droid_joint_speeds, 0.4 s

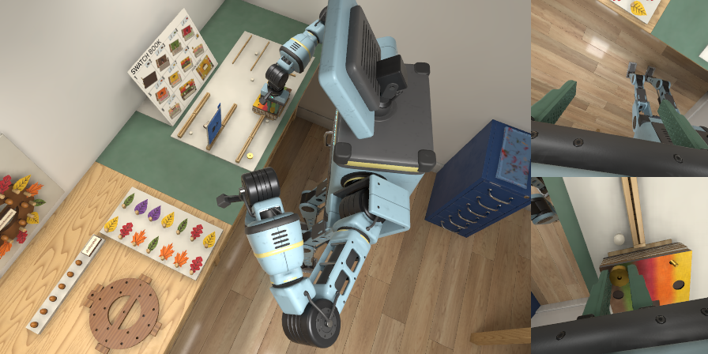R joints 70 70 -93 122 65 -70 161, 312 -334 866, 0 0 -100, 97 -25 0, 23. L joints 124 71 -81 128 118 -110 62, 282 320 1229, 0 0 -100, 0 -100 0, 110. Torso joints 514. Base. Camera 260 647 2120, 2 -46 -89, -98 -16 6

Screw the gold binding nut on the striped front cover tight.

[0.00, 0.00, 0.00, 0.00, 0.00, 0.00, 0.02, 0.70, 0.00, 0.00, 0.00, 0.00, 0.00, 0.00, 0.00, 0.00, 0.000, 0.000, 0.000, 0.000]
